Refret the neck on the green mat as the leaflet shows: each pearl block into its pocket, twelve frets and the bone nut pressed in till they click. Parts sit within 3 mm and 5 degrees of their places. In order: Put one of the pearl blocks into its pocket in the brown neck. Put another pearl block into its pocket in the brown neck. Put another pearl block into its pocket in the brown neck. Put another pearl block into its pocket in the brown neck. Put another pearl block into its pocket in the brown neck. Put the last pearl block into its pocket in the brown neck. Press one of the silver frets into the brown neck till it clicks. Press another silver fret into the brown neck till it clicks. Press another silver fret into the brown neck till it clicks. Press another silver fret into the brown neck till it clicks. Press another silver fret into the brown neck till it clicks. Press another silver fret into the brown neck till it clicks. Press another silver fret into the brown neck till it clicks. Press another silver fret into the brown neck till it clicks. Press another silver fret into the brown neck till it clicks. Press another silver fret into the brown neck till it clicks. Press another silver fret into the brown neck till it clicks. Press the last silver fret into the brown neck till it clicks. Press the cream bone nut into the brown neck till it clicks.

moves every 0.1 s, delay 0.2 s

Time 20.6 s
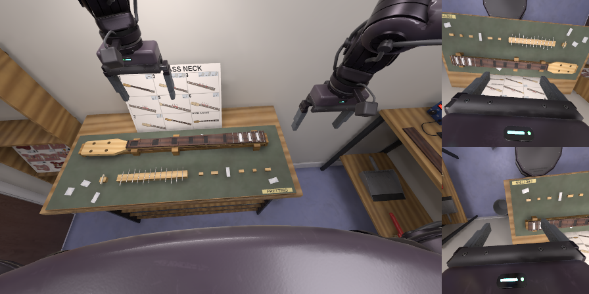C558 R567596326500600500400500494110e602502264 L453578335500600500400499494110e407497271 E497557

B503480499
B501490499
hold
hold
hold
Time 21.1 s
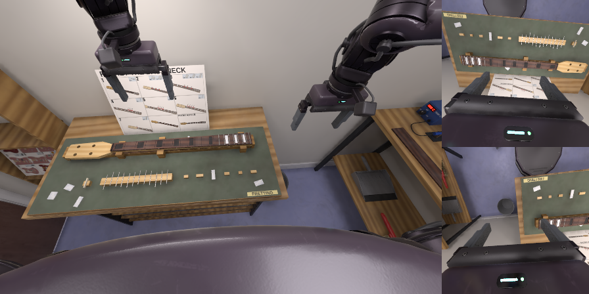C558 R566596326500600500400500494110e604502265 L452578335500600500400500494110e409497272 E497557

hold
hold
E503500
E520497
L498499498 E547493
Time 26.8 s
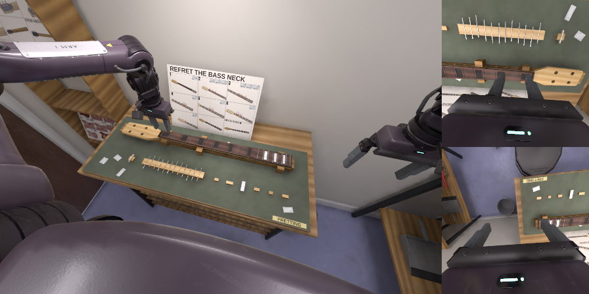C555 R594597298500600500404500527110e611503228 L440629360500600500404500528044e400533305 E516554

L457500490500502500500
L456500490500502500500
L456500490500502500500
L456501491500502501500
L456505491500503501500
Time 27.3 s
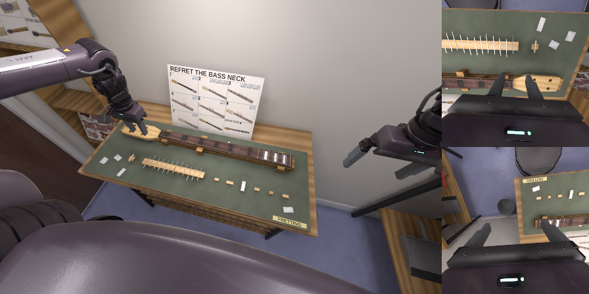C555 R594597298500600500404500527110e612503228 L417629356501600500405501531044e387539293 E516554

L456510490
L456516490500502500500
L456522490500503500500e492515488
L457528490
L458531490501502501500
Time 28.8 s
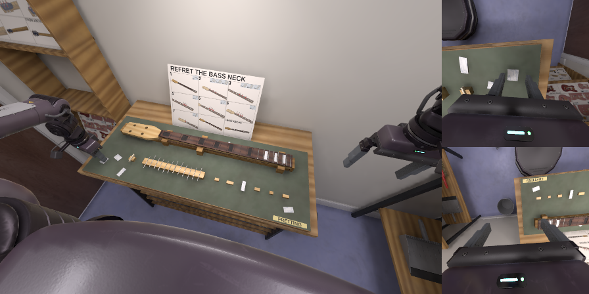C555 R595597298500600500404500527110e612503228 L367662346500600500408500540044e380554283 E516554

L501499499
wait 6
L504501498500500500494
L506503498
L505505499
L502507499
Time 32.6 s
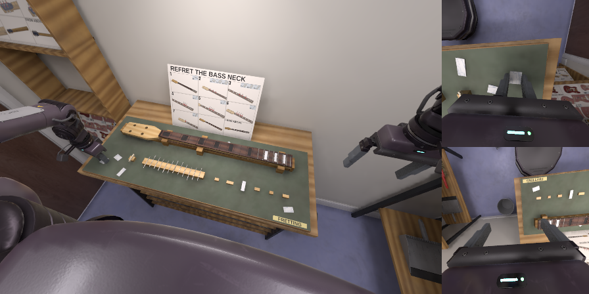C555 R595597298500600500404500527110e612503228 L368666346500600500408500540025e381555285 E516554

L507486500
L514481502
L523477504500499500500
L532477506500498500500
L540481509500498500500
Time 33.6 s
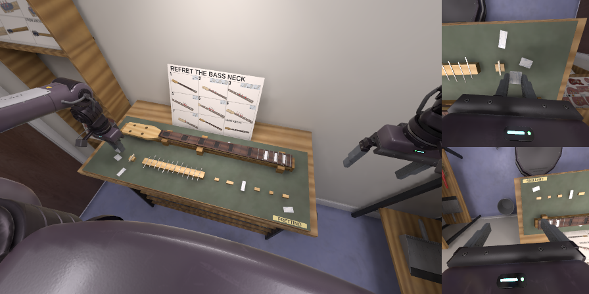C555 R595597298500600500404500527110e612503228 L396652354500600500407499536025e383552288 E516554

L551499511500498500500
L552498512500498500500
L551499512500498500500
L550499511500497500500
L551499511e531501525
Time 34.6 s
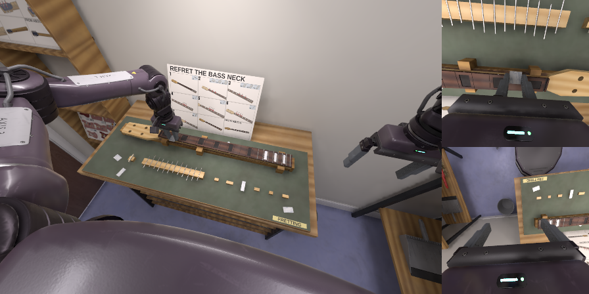C555 R594597298500600500404500527110e612503227 L448651367500600500404500527025e406552312 E516554

L510499502
L504499500
hold
L500499499
hold
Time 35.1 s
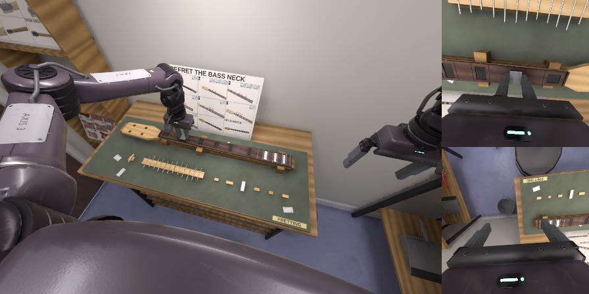C555 R594597298500600500404500527110e612503227 L458652369500600500403500526025e414554316 E516554

hold
hold
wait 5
L500503500501500497500
L500507501502500495500
L500506500502500497500
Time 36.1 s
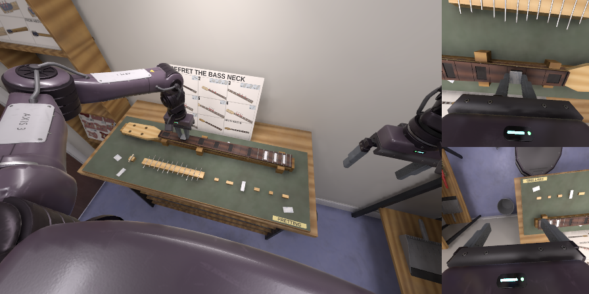C555 R594597298500600500404500527110e612503227 L458652369501600500403500526025e414554316 E516554

L499503499
L498501498
L497500497
L498500497499500502500
L499501498498500505500
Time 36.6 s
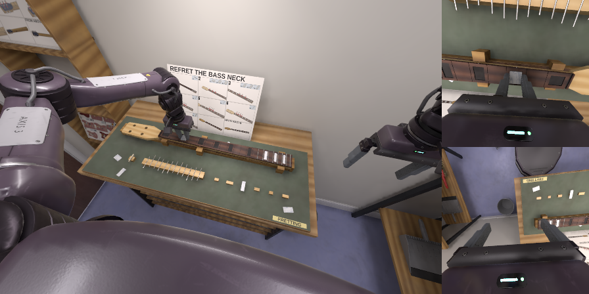C555 R594597298500600500404500527110e612503227 L457654370504600502403504526025e411555315 E516554

L501501499498500504500
L502500500
L501500499
L500500499
hold
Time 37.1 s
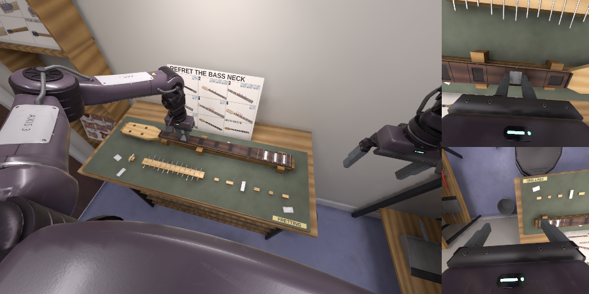C555 R594597298500600500404500527110e612503228 L457654370500600500403500526025e415555317 E516554

hold
L500500499500500500510
L500500499500500500508
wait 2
L500498498
L499495498
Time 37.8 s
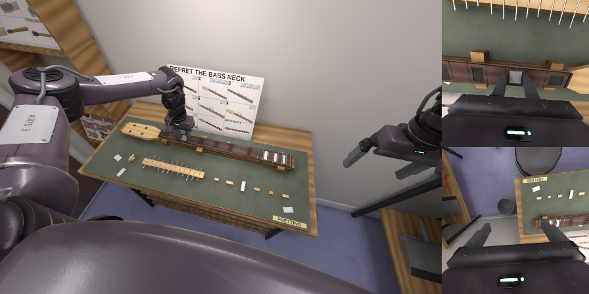C555 R594597298500600500404500527110e612503228 L458655370500600500403500526033e415555317 E516554

L495492498500498500500
L490491497500495500500
L483494495500492500508
L475497492500489500500
L467499490500486500500e479497486
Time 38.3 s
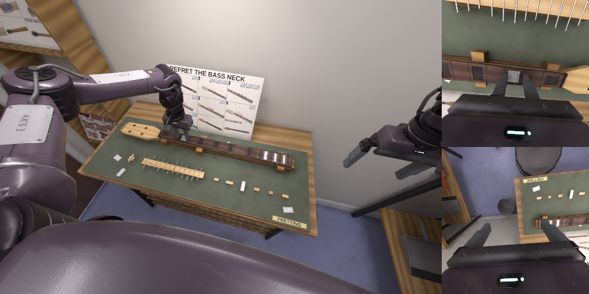C555 R594597298500600500404500527110e612503227 L454652369500600500402500521033e410554314 E516554

L458500488500482500500
L453499487500480500500
L451499487500479500500
L452499487500478500500
L451500486500478500500
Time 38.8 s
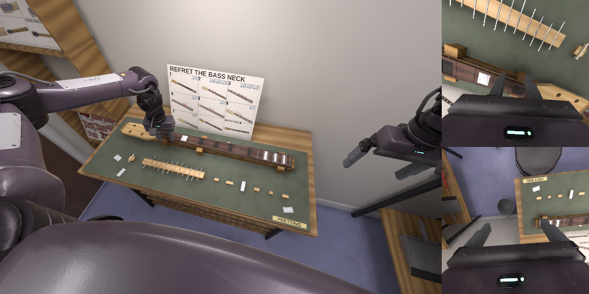C555 R594597298500600500404500527110e612503227 L433652363500600500401500489041e396554304 E516554

L451500486500478500500
L451499486500478500500
L451502486500478500500
L452507487500479500500
L456510488500480500500
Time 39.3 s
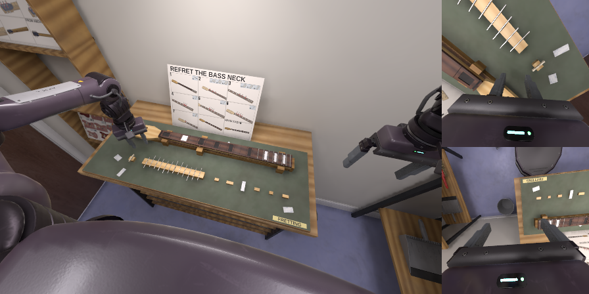C555 R595597298500600500404500527110e612503228 L406652356500600500414500448041e384554290 E516554

L461513489500482501500
L468514491501486501500
L476513493501489500500
L485510494500492500500
L493506496
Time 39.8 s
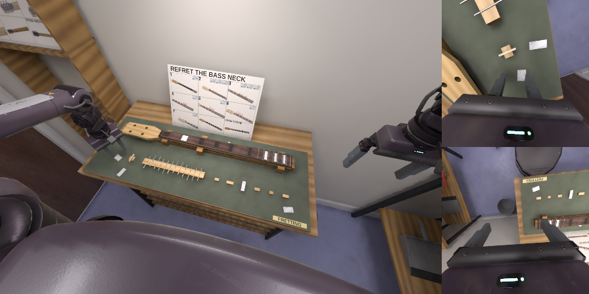C555 R595597298500600500404500527110e612503228 L384659351500600500436500423041e381556285 E516554

L498503498
hold
L500499499
hold
hold
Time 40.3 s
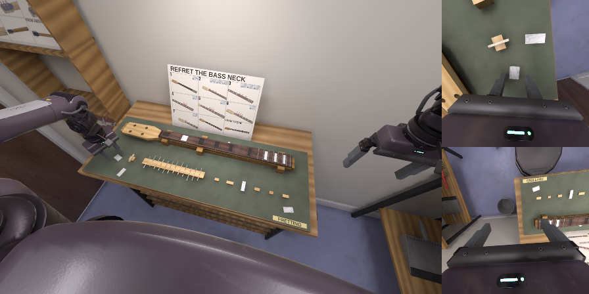C555 R595597298500600500404500527110e612503228 L381662350500600500440500420041e381556285 E516554

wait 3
L504501499500499500494
L506503498
L504506498e503499505
L502508499
L501507500
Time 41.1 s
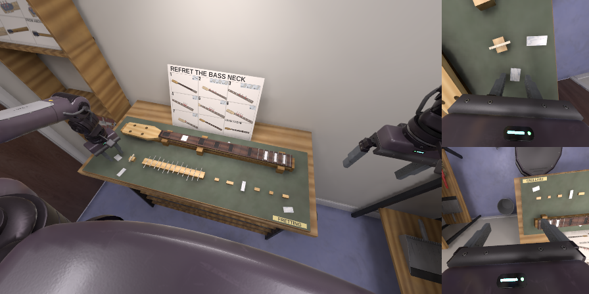C555 R595597298500600500404500527110e612503228 L382663350500600500441500419041e381557285 E516554

L500507498
hold
hold
hold
hold
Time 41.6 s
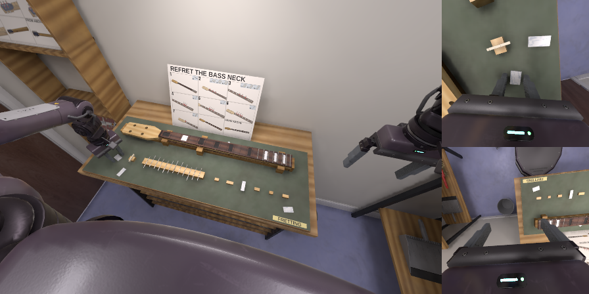C555 R595597298500600500404500527110e612503228 L382666351500600500441500419035e382557287 E516554

L501499498
L501498498
hold
hold
hold
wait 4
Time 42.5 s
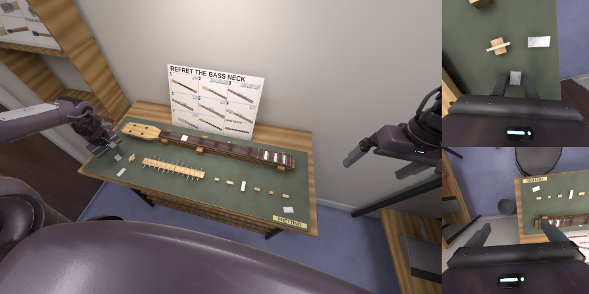C555 R595597298500600500404500527110e612503228 L382666350500600500441500420035e382557287 E516554

L501499499500500500465
hold
hold
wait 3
L500497499
L500495499
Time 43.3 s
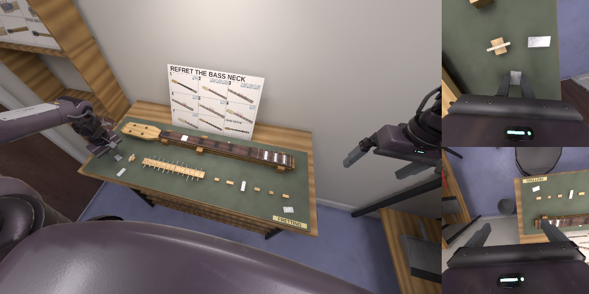C555 R595597298500600500404500527110e612503228 L382666350500600500441500419022e382557287 E516554

L504491499501501500500
L509485500501502500500
L516479501500505500500
L524476502500509500500
L534478504500512500500
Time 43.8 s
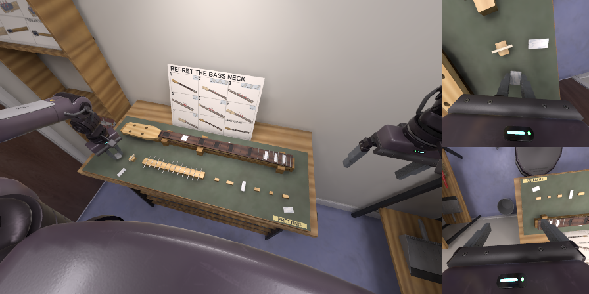C555 R595597298500600500404500527110e612503228 L385661351500600501439501421022e381556285 E516554

L543481506500515500500
L550486506499517500500
L553492507500519500500e514497524
L554497507500519500500
L553499506500519500500
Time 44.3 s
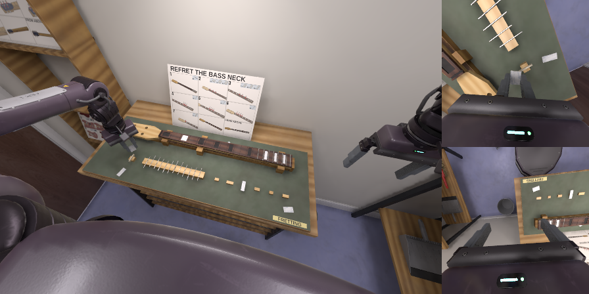C555 R595597298500600500404500527110e612503228 L407652354500600500419500441022e383554288 E516554

L553500506500519500500
L553498507500519500500
L554498506500519500500
L553499506500519500500e532500528
L553500507500519500500e536497527
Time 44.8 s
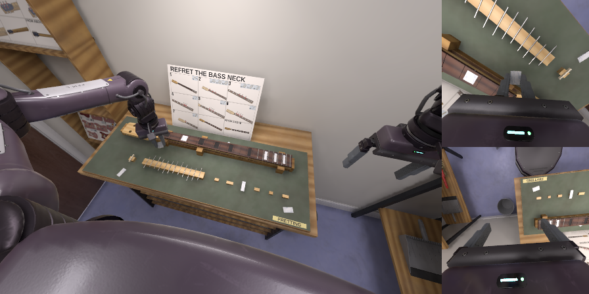C555 R594597298500600500404500527110e612503228 L436652358500600500403500474022e394554302 E516554

L553499507501519499500
L551499506501518500500
L546499506500517500500
L539499505500515500500
L530499503500512500500
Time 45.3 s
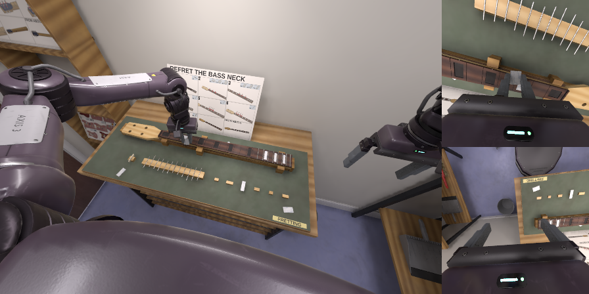C555 R594597298500600500404500527110e612503227 L465651362500600500400500510022e412554315 E516554

L520499501500508499500
L510499500
L504499500
L501499500501500500500
hold
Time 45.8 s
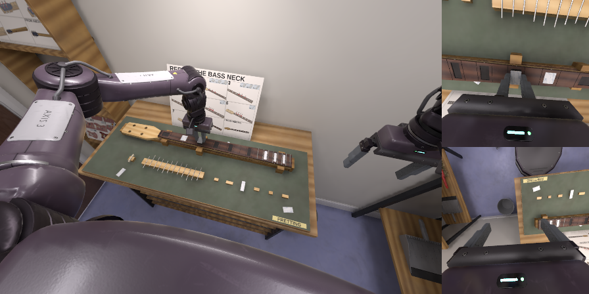C555 R594597298500600500404500527110e611503227 L477651364500600500403500525022e423555320 E516554

hold
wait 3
L498500499
hold
hold
hold
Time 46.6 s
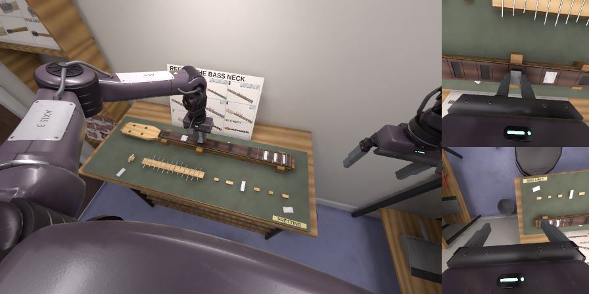C555 R594597298500600500404500527110e611503227 L477651364500600500403500525022e424555320 E516554

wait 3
L500503499501500498500
L500507499501500495500
L500506499501500496500
L499503499
L498501498
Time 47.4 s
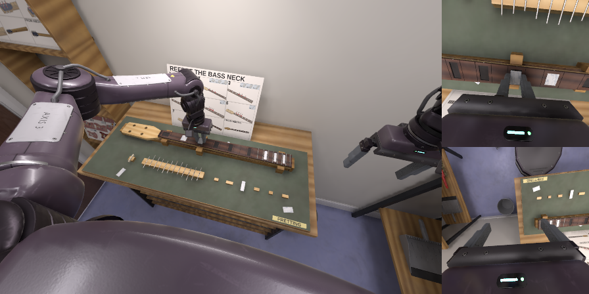C555 R594597298500600500404500527110e611503227 L477654364504600501403504525022e422556319 E516554

L497500497
L497500497499500503500
L498501497498500505500
L500501499498500504500
L501500499
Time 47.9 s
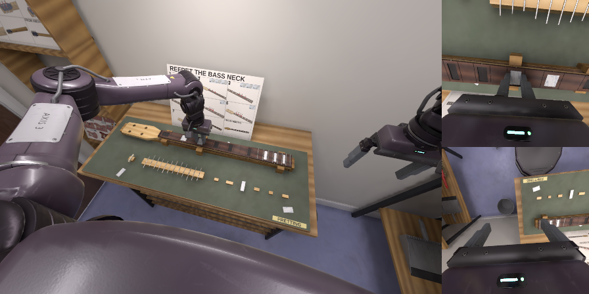C555 R594597298500600500404500527110e611503227 L477654364502600501403502526022e421556319 E516554

hold
hold
hold
hold
L500500499500500500510
L500500499500500500508
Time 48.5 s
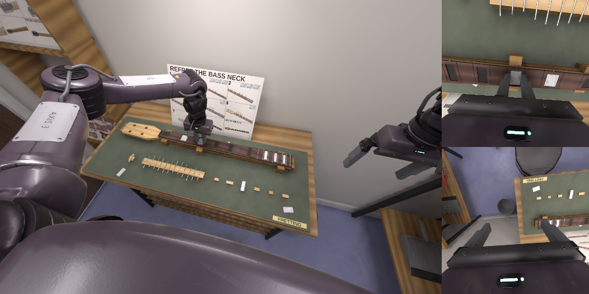C555 R594597298500600500404500527110e612503227 L477654364500600500403500526022e425556320 E516554

hold
hold
L499499499
L499496499
L501493499500501500500e503494500
L506492500500504500500
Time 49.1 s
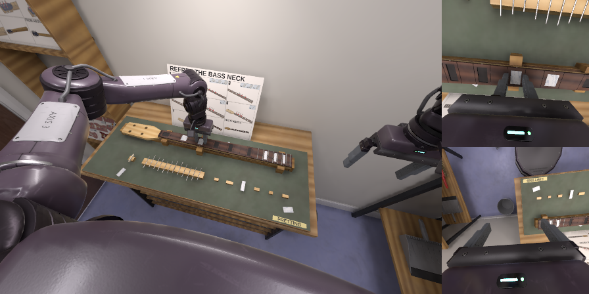C555 R594597298500600500404500527110e611503227 L477654364500600500403500526030e425556320 E516554

L512493501501508500508
L520495502500512500500
L527498503500516500500
L535499505500521500500
L540499505500525500500
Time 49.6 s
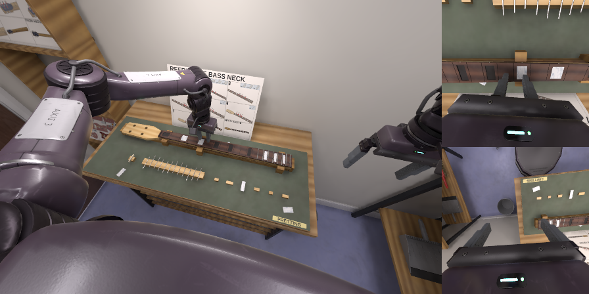C555 R594597298500600500404500527110e612503228 L484652365500600500408500540030e433554322 E516554

L540500505501525500500
L536501504501522500500
L529501503500518500500
L521500502500513500500
L512500501500508499500
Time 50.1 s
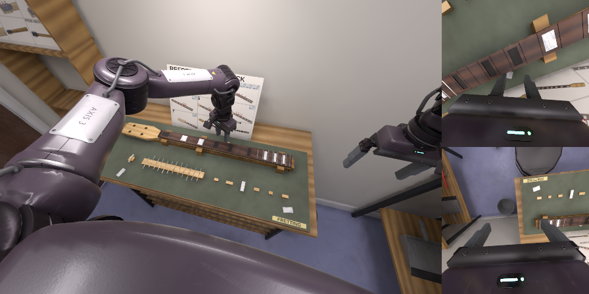C555 R594597298500600500404500527110e611503227 L505652368500600500434500575038e454555323 E516554

L504500500500504499500
hold
L499499499
L499499499501500500500e505497499
hold
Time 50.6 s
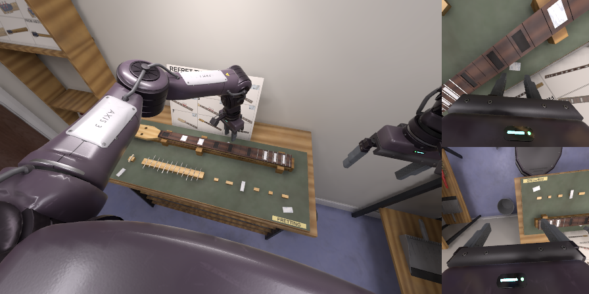C555 R594597298500600500404500527110e611503227 L510652369500600499442500582038e458555322 E516554

hold
hold
hold
hold
hold
hold
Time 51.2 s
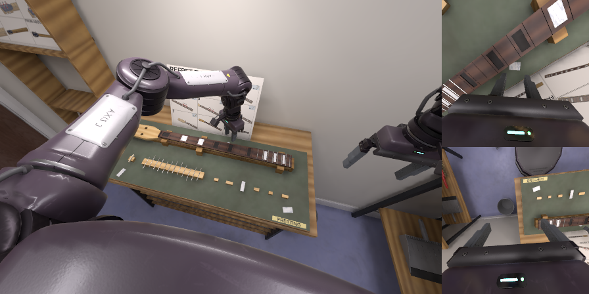C555 R594597298500600500404500527110e611503227 L510653369500600500442500582038e459554322 E516554

L498499498
hold
hold
L498499499
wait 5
L501502499500499500497
L504506499500498500500
L503511499
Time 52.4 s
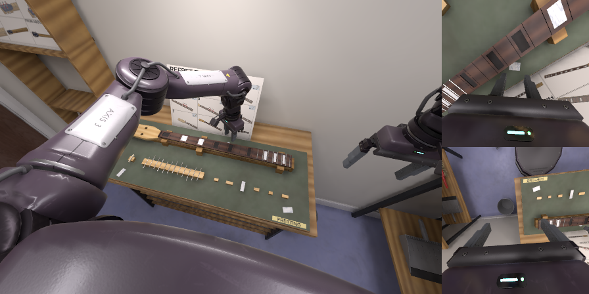C555 R594597298500600500404500527110e611503227 L510653369500600500442500582038e458554323 E516554

L500515499
L498518498
L498518498
L498516499
L498513499
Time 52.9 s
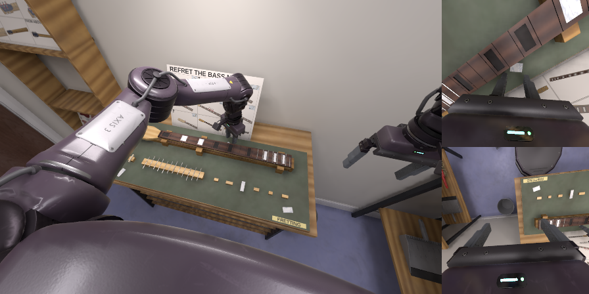C555 R594597298500600500404500527110e611503227 L511660369500600500441500581035e462559321 E516554

L499510499
L499507498
L498503498
hold
hold
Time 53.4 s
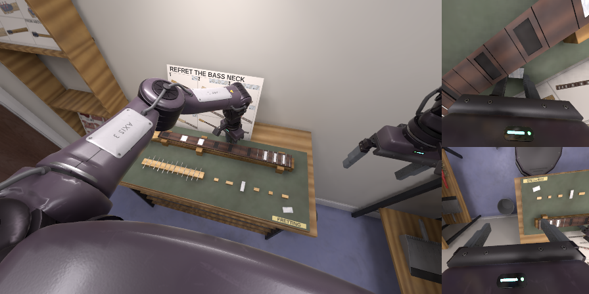C555 R594597298500600500404500527110e611503227 L511667370500600500441500581035e465564320 E516554

L498499498
L498498498
hold
L498498499
hold
